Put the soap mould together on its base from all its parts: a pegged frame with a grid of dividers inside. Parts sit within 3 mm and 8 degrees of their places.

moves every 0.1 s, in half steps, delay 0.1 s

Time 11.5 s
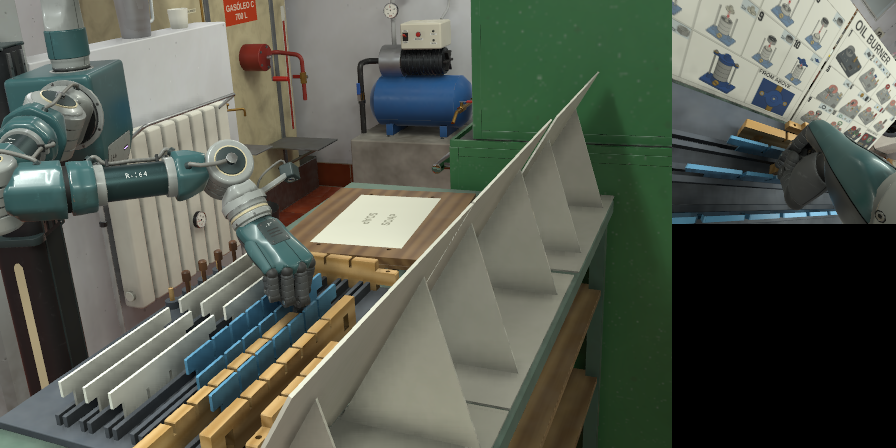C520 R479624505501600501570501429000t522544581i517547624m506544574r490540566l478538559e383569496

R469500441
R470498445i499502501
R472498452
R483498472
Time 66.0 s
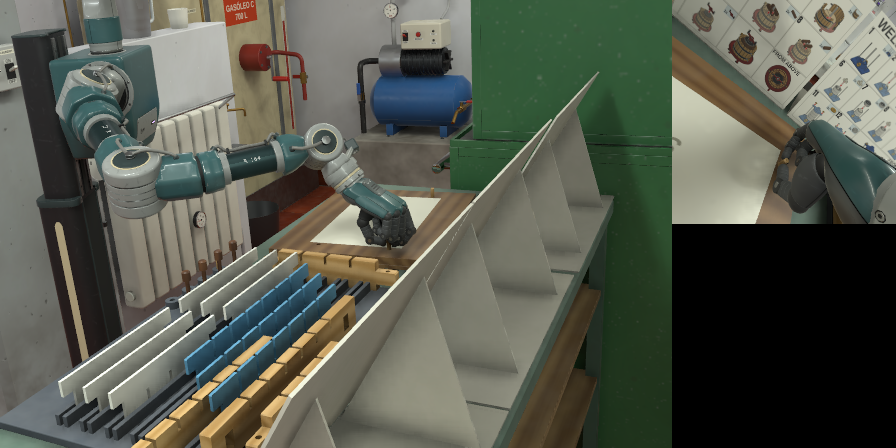C520 R519633583504600499593495465001t518534606i519556608m506544564r490542558l478541552e413588567

Rt500498500i499506500m500500506l500500503
Rm500500506r500499506l500499503
Rm500500506l501498505
Rm500500504r500499505
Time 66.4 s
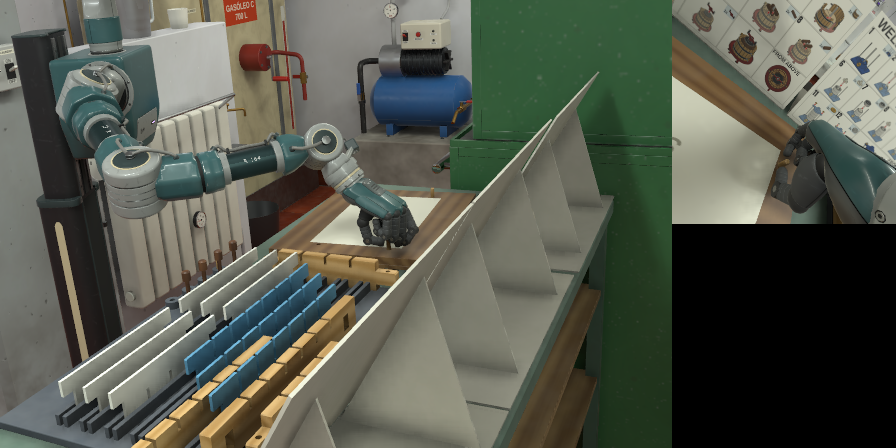C520 R519633583504600499593495465008t518530606i518563608m506544569r490541560l478541555e413588567

Rt500500501r500500502
R496488501m500500502r500500502l500500502
R497462503
R497432503500502500500
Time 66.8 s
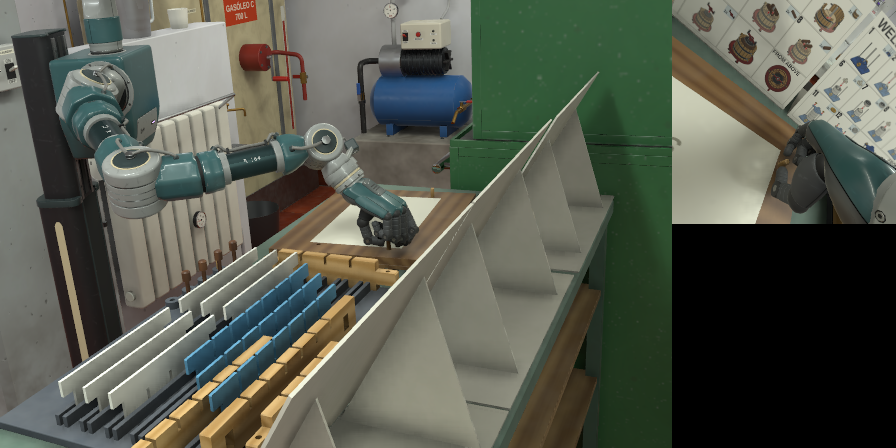C520 R519633583504600499593496465008t518531606i518564608m506544573r490541565l479539559e413588567

R492406502500504500500
R475402500500510500500
R441424498501522502500
R412456494503534501500e452476473
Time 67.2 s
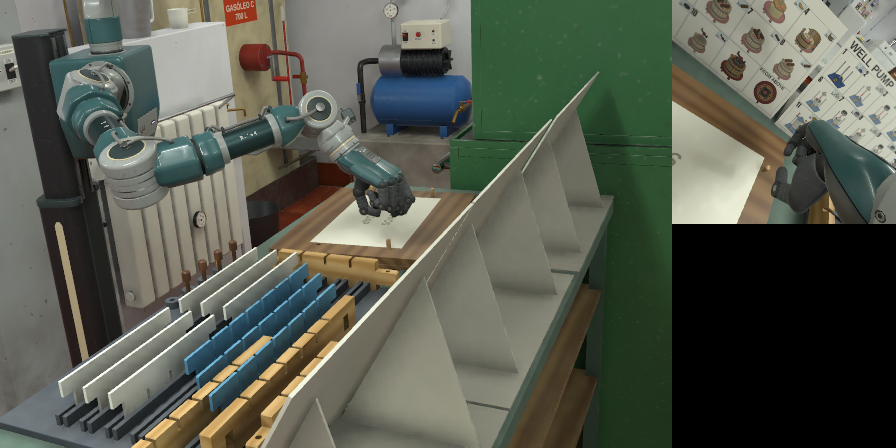C520 R517616582505600499592495462008t518531607i518564608m506543574r490541566l479539560e414583565

R401480492503538501500e440476471
R399492492503540501500
R400498494501540502500
R401500494501540502500
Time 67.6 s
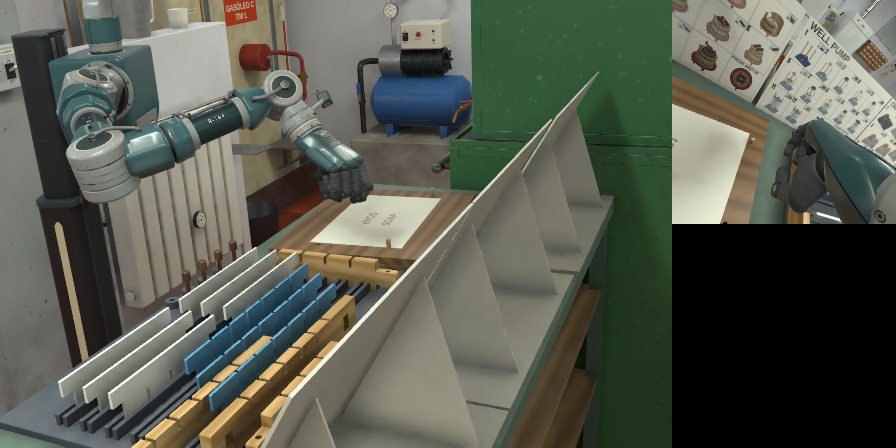C520 R498610580504600500580497440008t518531607i518564608m506543574r490541566l479539560e402578560

R401500494503540503500
R399500492503540503500
R399500492501540504500
R399502492501540504500
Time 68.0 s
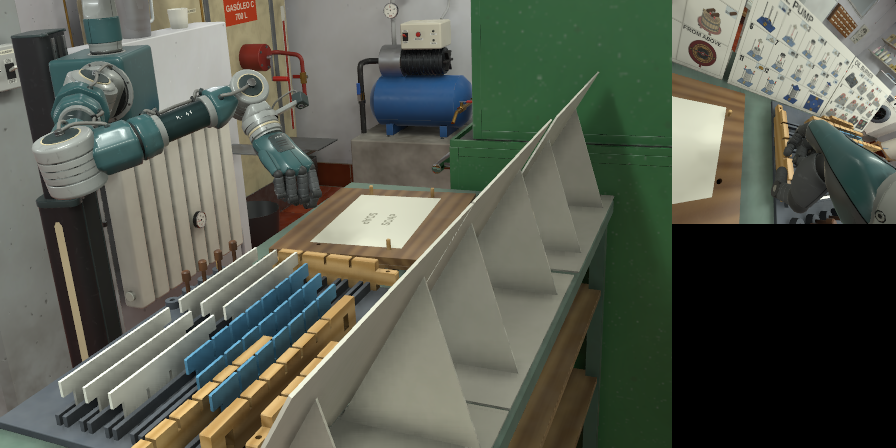C520 R478610579503600500560498420008t518531607i518564608m506543574r490541566l479539560e390575556

R401502494503540501500
R400504494503540501500
R400508494503540501500
R408526494501538504500
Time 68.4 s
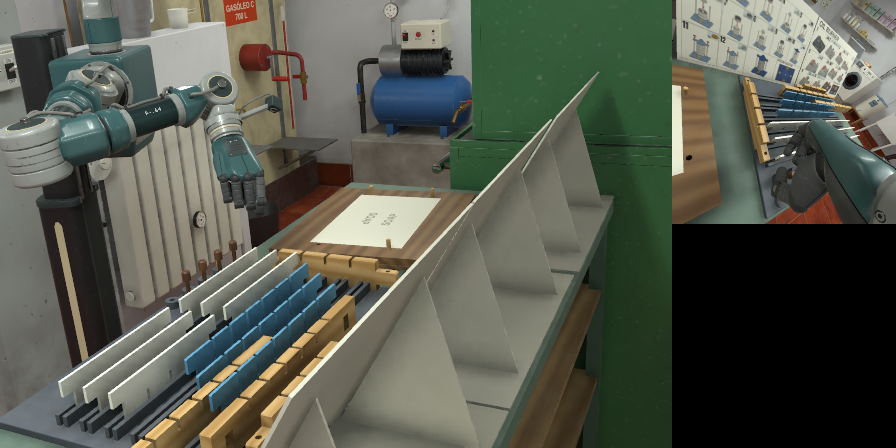C520 R458611577502600501536500407008t518531607i518564608m506543574r490541566l479539560e378569555

R425554494501530504500
R448576495501520502500
R474576498500510500500
R492558501500504500500
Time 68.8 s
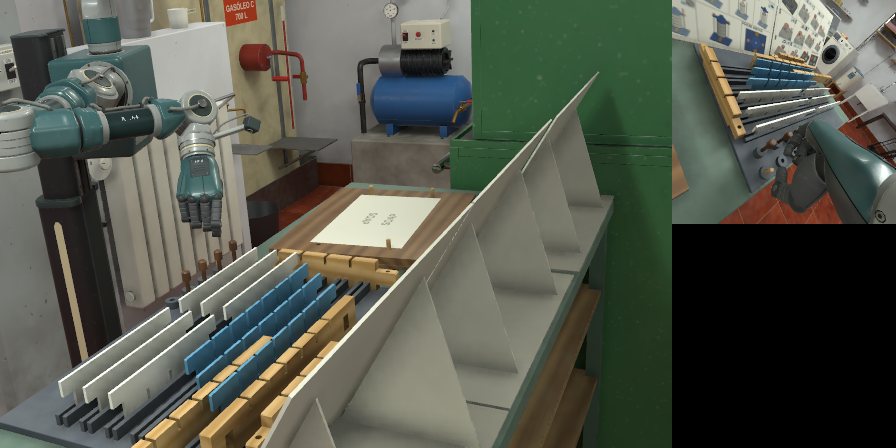C520 R442620575501600502515502401008t518531607i518564608m506543574r490541566l479539560e369563555

R501530502
hold
hold
hold
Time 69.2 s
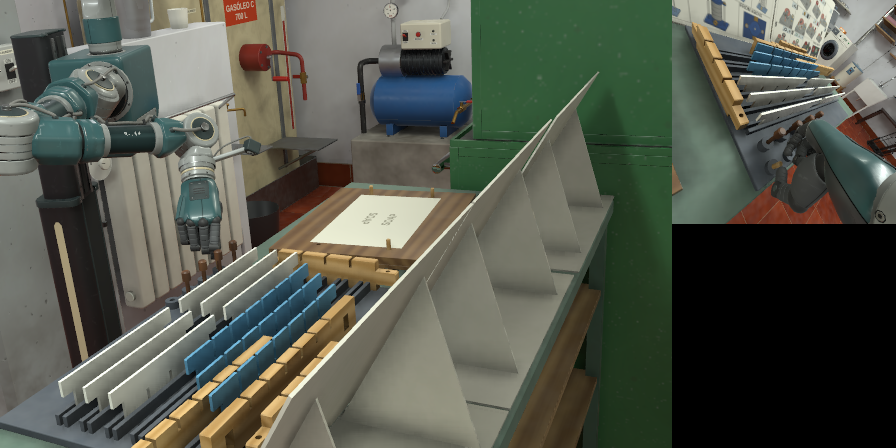C520 R442628575501600502513502401008t518531607i518564608m506543574r490541566l479539560e369564555

hold
R499508503
R499518503
R499522503
R501520502
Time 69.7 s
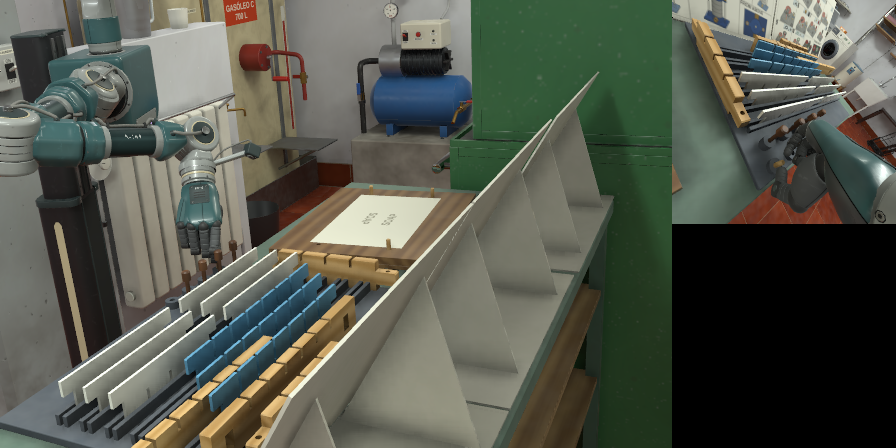C520 R442631575501600502513502401008t518531607i518564608m506543574r490541566l479539560e370564555

R499512503501500502500
hold
hold
Rt500503500i500497500
Rt500505500i500495500
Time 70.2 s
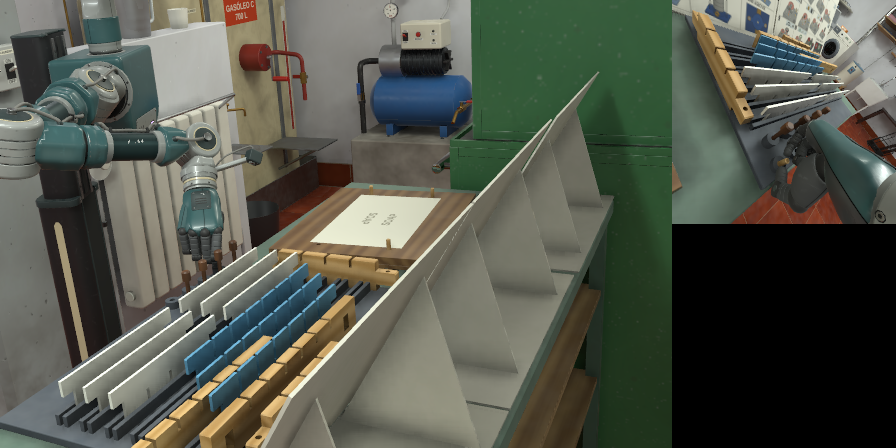C520 R442633575500600503513502401008t518531607i518564608m506543574r490541566l479539560e371565555

hold
Ri501495500
Ri501495500
Rt500501500i501495500
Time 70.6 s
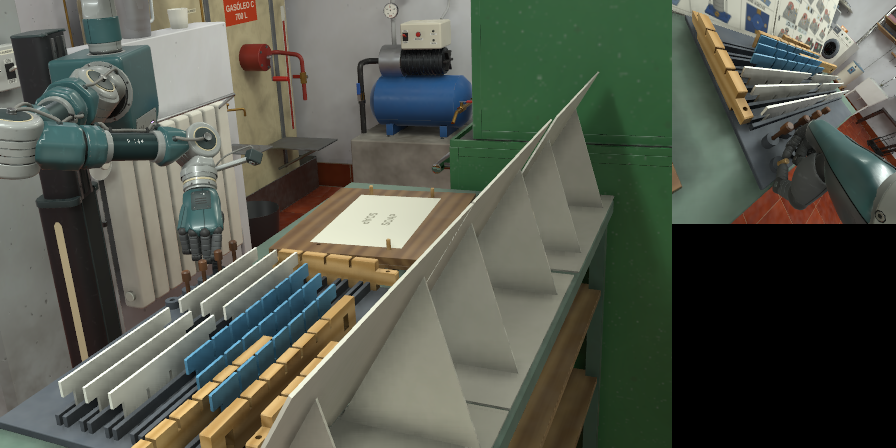C520 R442633575500600502513502401001t518535607i518559608m506543574r490541566l479539560e370565555

Rt500502500i500497500
Rt500500499i500499499
Rt500502498i500497498m500500497r500500497l500500497
Rl501500497
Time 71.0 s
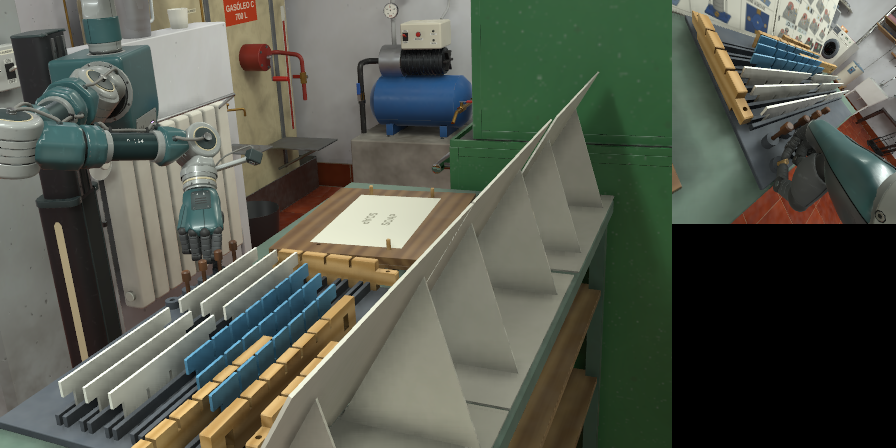C520 R442633575500600502513502401000t517535607i519556608m506543574r490541566l479539560e370565555

Rt501504498i501496498m500500497r500500497
Rm500500497r500500497l501501498
Rm500500497l500500498
Rm500500497r500500497l500500498
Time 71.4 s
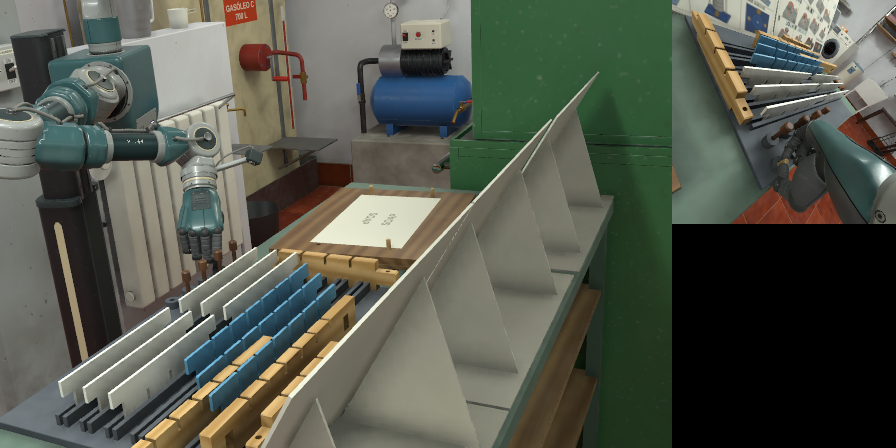C520 R442633575500600502513502401000t518536606i519555608m506544570r490541562l479540556e370565555

Rm500500497r500500497l500500498
Rm500500497l500501498
hold
Rm500501498r500501499l500501499
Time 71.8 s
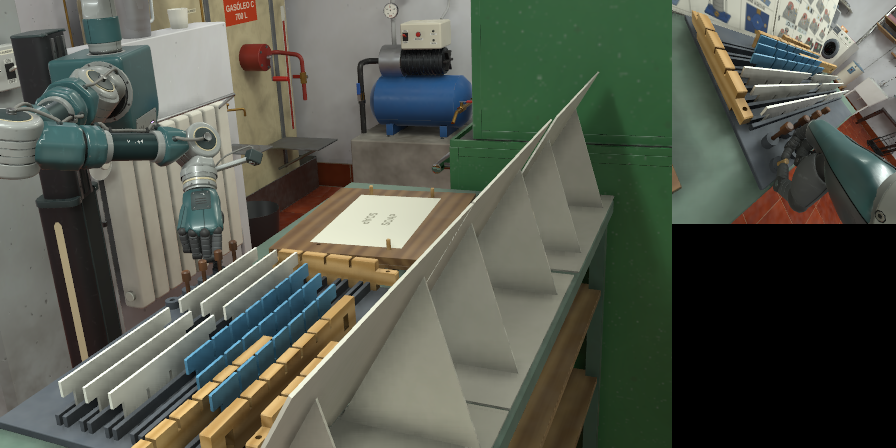C520 R442633575500600502513502401000t518536606i519555608m506544566r490540559l479540553e370565555

R501498504
hold
Rr499501499
hold
hold
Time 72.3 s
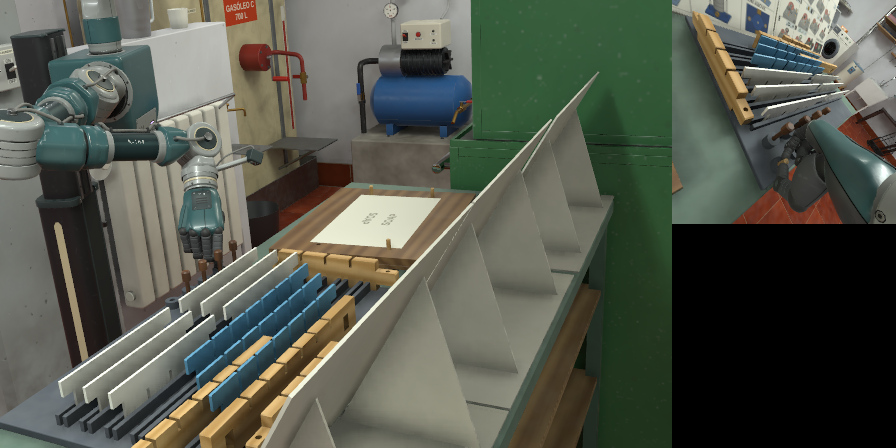C520 R442633575500600502513502401000t518536606i519555608m506545565r490541558l478541553e371565555

R497470503
R497440503
R497408505
R502396508500498500500
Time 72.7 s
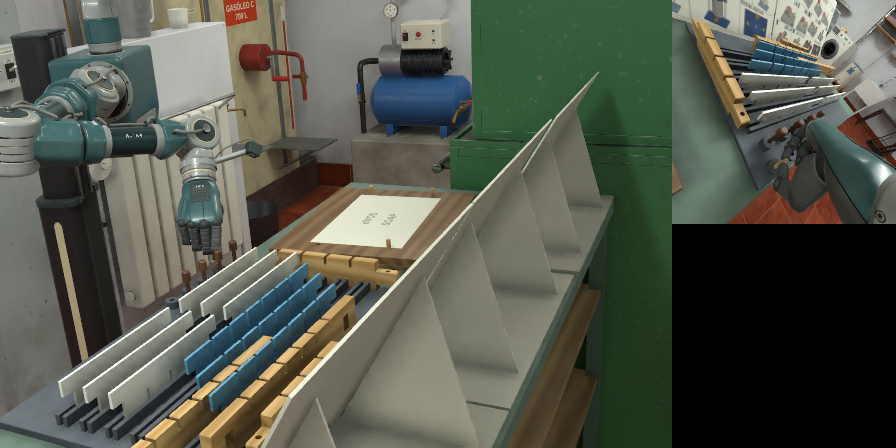C520 R442627575500600502513502401000t518536606i519555608m506545565r490542558l478541553e370564555

R522406516500486500500
R543430528500472500500
R558460536498462501500
R561480539497460499500
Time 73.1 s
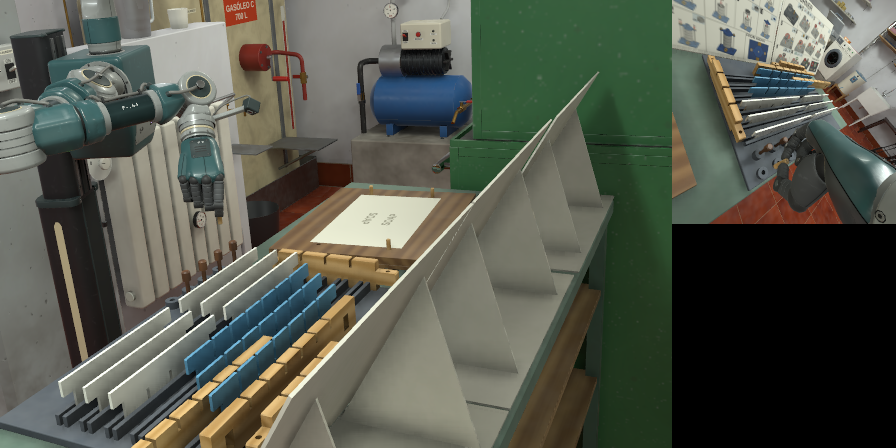C520 R446609578500600502523502403000t518536606i519555608m506545565r490542558l478541553e372565555

R561494539497460499500
R560496538499460496500e537514503
R560498538499460496500e532512502
R561498539497460497500e537512505
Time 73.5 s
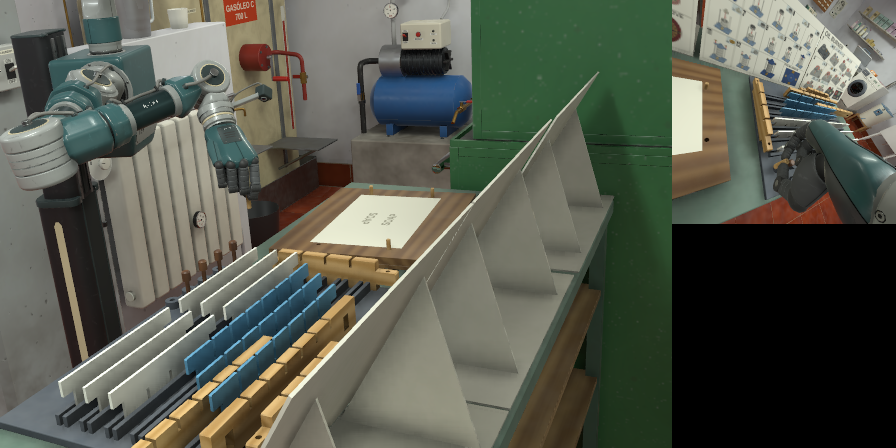C520 R459606585501600501549500413000t518536606i519555608m506545565r490542558l478541553e382570555

R561500539497460499500
R561500539499460498500
R560500538499460496500
R558500538499460496500
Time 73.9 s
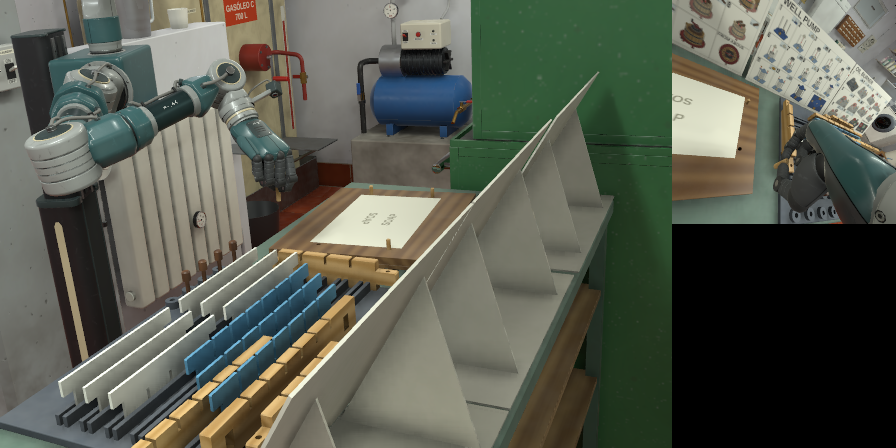C520 R472606593502600500572498430000t518536606i519555608m506545565r490542558l478541553e391574556

R558508538497460497500
R558522538497460499500
R550554532499466498500
R539580523499474498500
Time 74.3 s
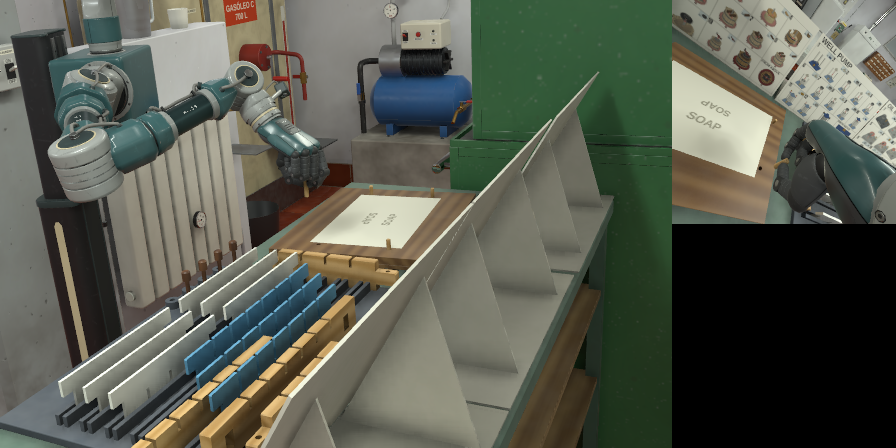C520 R484608600504600499588496454000t518536606i519555608m506545565r490542558l478541553e398578559

R519586513499486498500
R504572507
R496542501
hold
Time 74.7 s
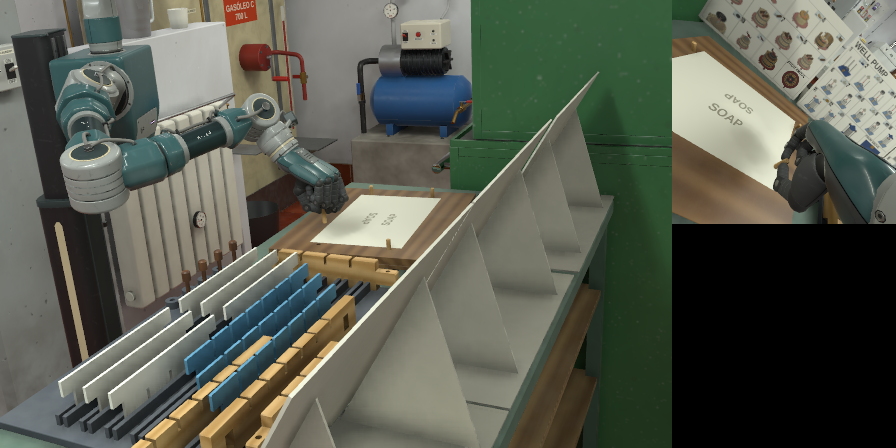C520 R490624603504600499593496465000t518536606i519555608m506545565r490542558l478541553e399583560

R498500501
hold
R498500501
R492504488497500499500
R487508473497500497500
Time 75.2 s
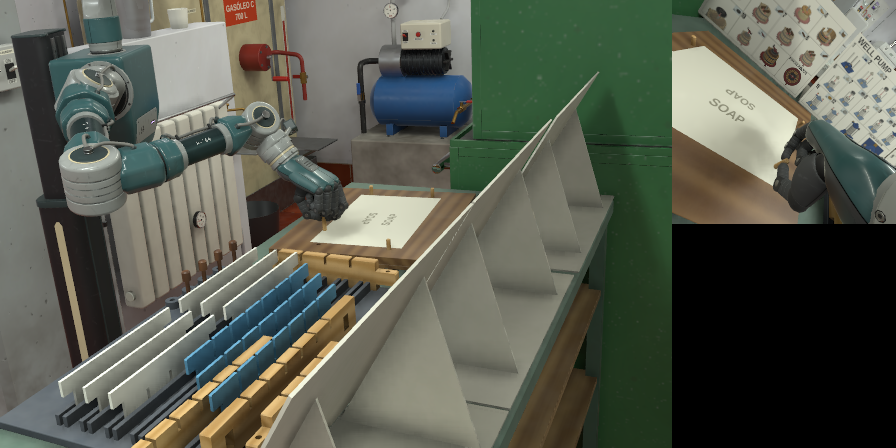C520 R489626603505600500593496464000t518536606i519555608m506545565r490542558l478541553e399584560

R483512466497500497500
R483510468497500499500
R490506480497498499500
R496502493
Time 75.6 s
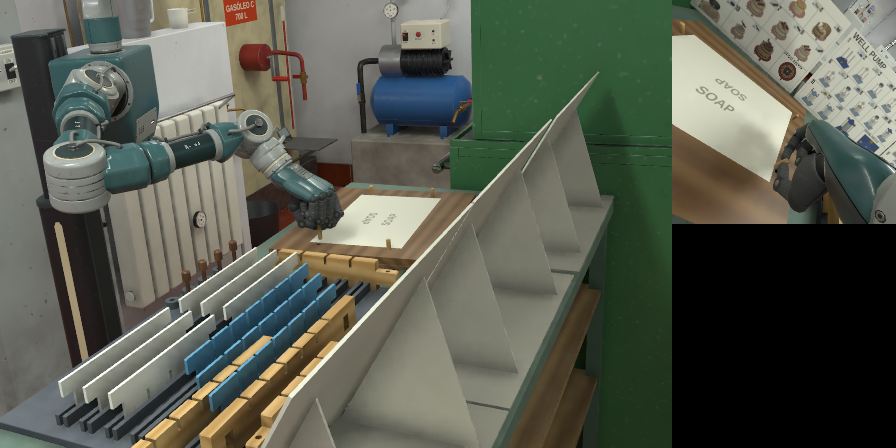C520 R487628597506600498593493465000t518536606i519555608m506545565r490542558l478541553e393581558

hold
hold
hold
R497500503500502500500
hold
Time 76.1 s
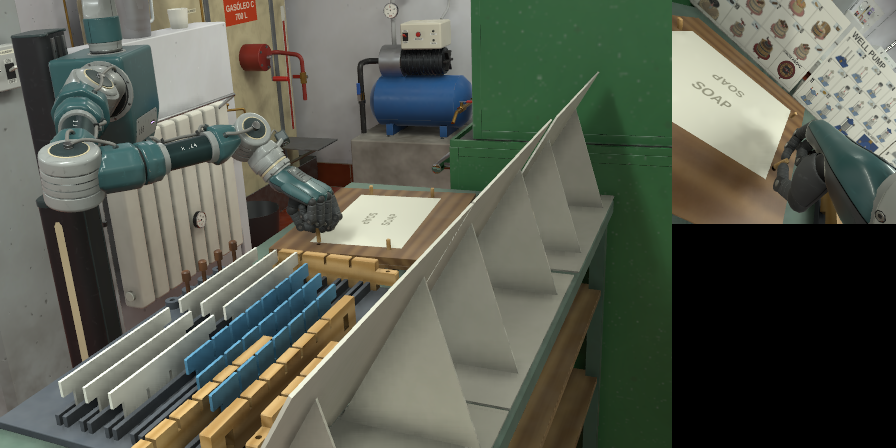C520 R486629596507600497593493465000t518536606i519555608m506545565r490542558l478541553e391581557

R497502503
R499504503
R499506503
R499506503
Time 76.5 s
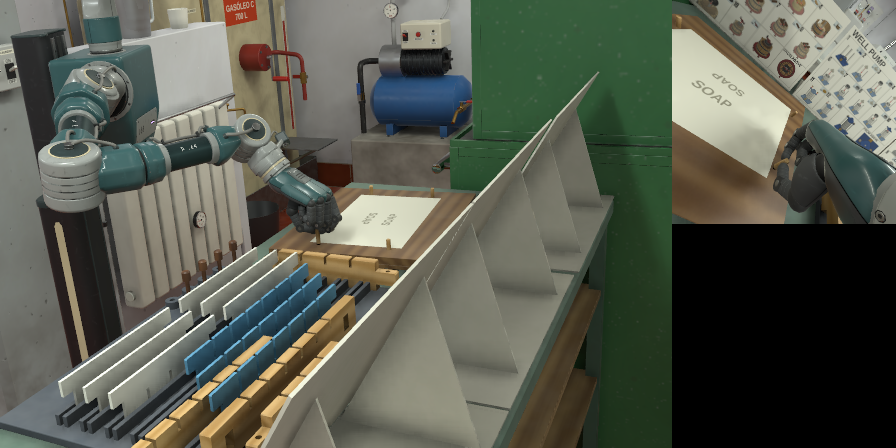C520 R486630596507600497593493465000t518536606i519555608m506545565r490542558l478541553e391581557

R499508503
R499510503
R499512503
R498510501
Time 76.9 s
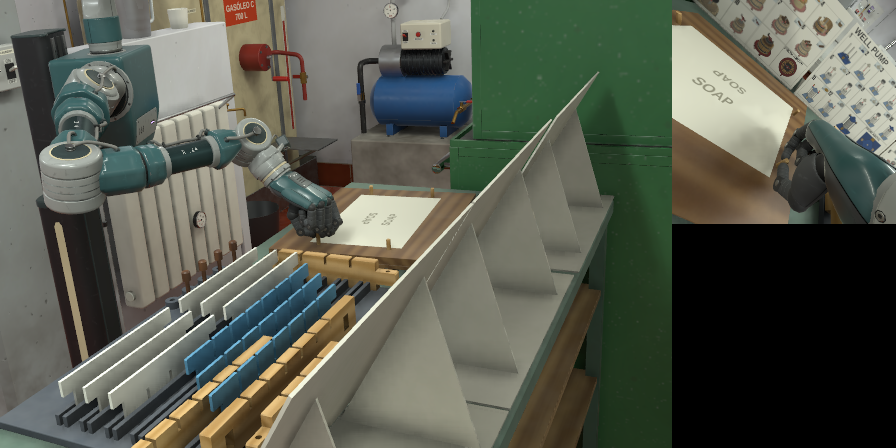C520 R486632596506600497593493464000t518536606i519555608m506545565r490542558l478541553e391582558

Rt500502500i500495498l500500499
hold
hold
hold
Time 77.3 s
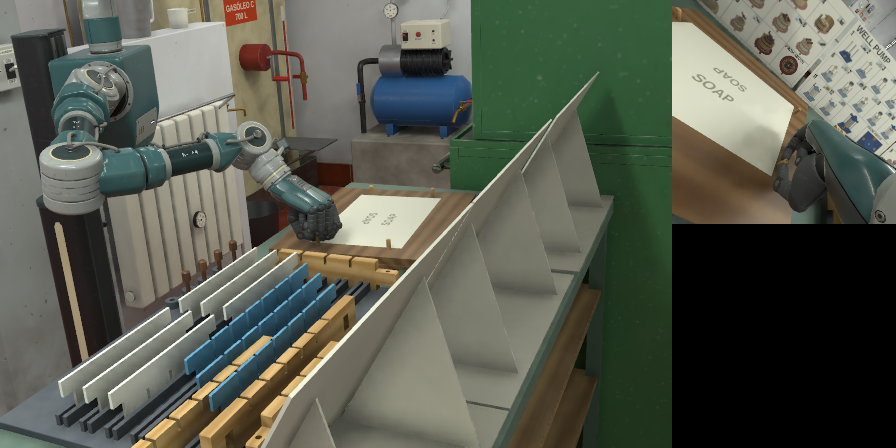C520 R486633596506600497593493464000t518535607i519554608m506545565r490542557l478541552e391582558

Ri500498498
Rt500501500i500499500
Rt500499500i500501500
Rt500498500i500502500
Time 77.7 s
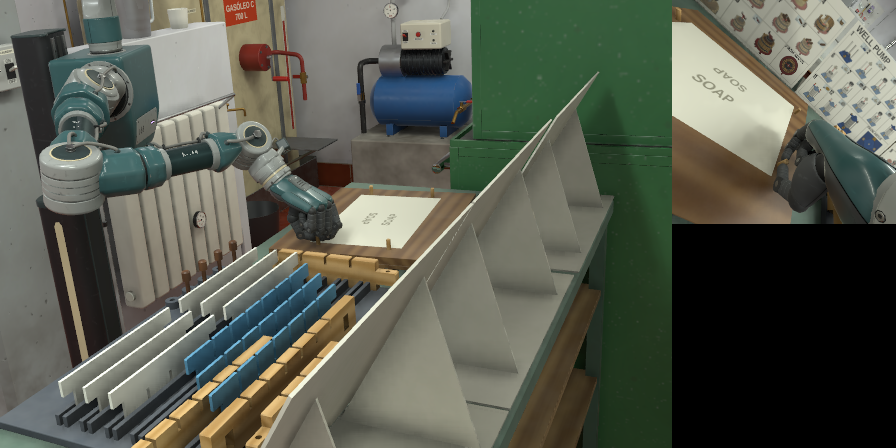C520 R486633596506600497593493464000t518535607i519555608m506545565r490542557l478541552e391582558

Rt500497500
Rt500497501i499503500
Rt500495501i499507500m500499503r500500502l500500502
Rt500498500m500500502r500499504
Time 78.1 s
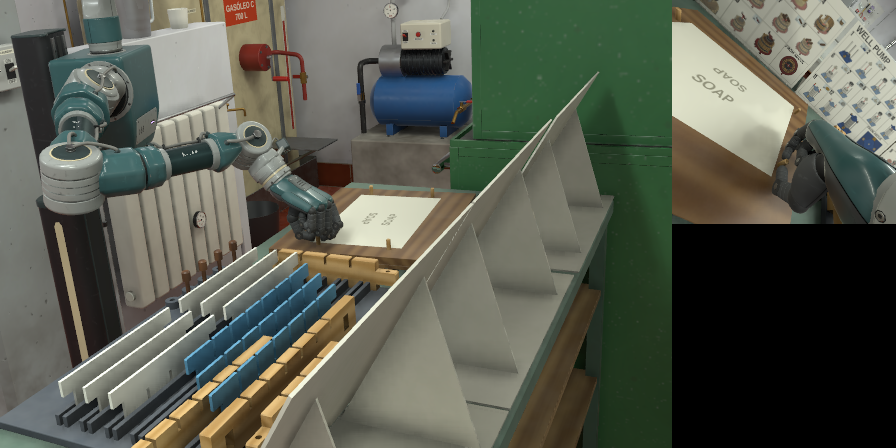C520 R486633596506600497593493464004t517532607i518558608m506545565r490542557l478541552e391582558

Rt500499499m500500506l501498505
Rm500500506l501499503
Rm500500506r500500502l500500503
Rm500499503r500500502l500500502
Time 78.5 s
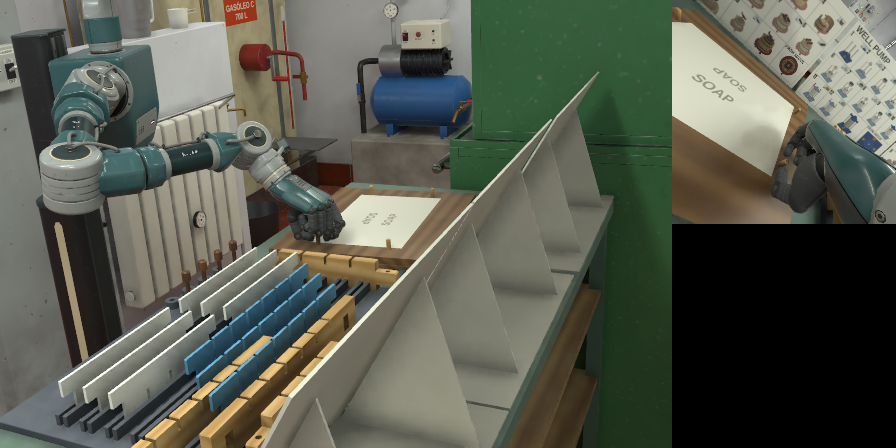C520 R486633596506600497593493464008t517530607i518563608m506544571r490541562l478540556e391582558

R497490503m500500502
R497468503r500500502
R499440503r500500502l501500501
R498416501501500502500l501500501
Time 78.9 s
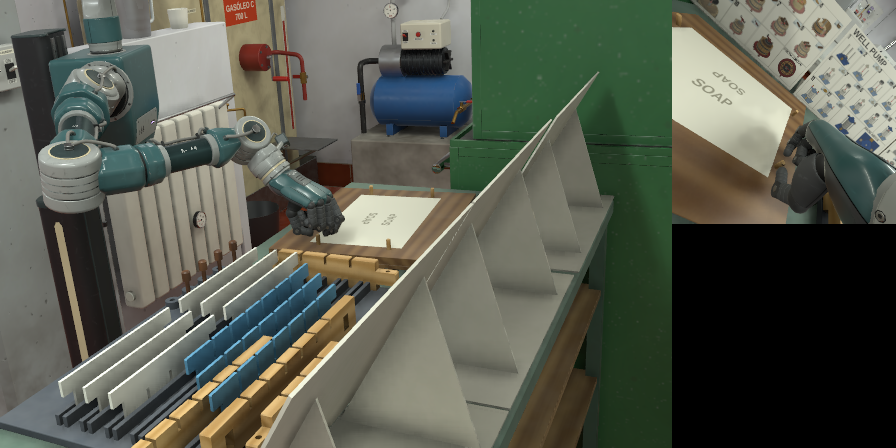C520 R486629596507600497593493465008t517530607i518563608m506544574r490541564l478539558e391581557

R498410501l501500501
R497422503r500499501e505474496
R497444503e503480497
hold
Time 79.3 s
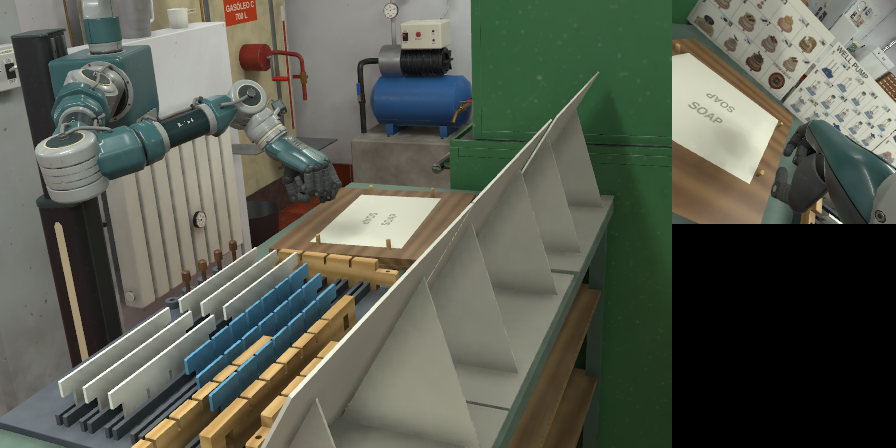C520 R486613595506600497593493465008t517530607i518563608m506544574r490540565l479539559e392577557

R499492503
hold
R499498503
Ri500501501
Rt501495507i499507509m499500509
Rt500482516i499521516m498506527
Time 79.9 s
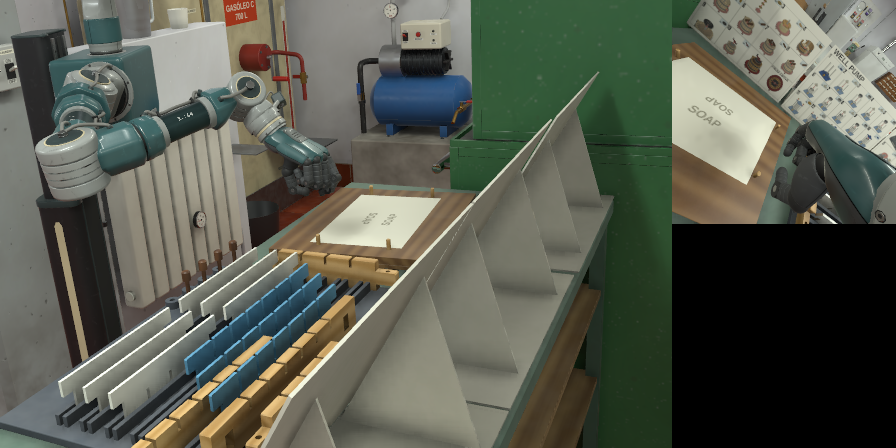C520 R486611595506600497593494465008t517530607i518563608m506544574r490540566l479539559e393576557

Rt501467517i501533515m498533546
Rt500465509i505530507m498556541
Rt498476502i506520500m498550524
Rt497488498i505509498m504534504
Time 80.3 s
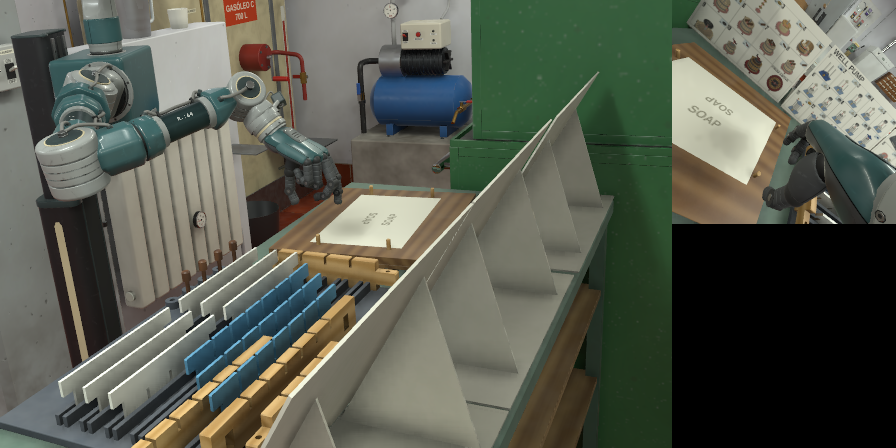C520 R486610595506600497593494465069t518500625i518597626m502572620r490540566l479539559e393576557

Rm503514499
Rm503507499
Ri501501500
Rt500502501i501499501m500499501
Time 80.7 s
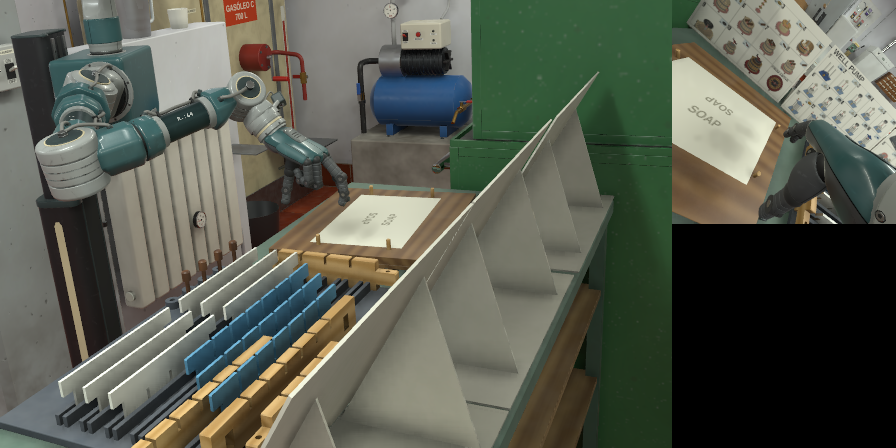C520 R486610595506600497593494465096t515489623i523605624m506605625r490540566l479539559e393576557

R499490498500494500500t500511501i500489501m500493500
R501478489500486500500t500516501i500485501m500488500
R500476479501476502500i500488500m500489499
R500482473499466503500t500511500i500490500m500488500
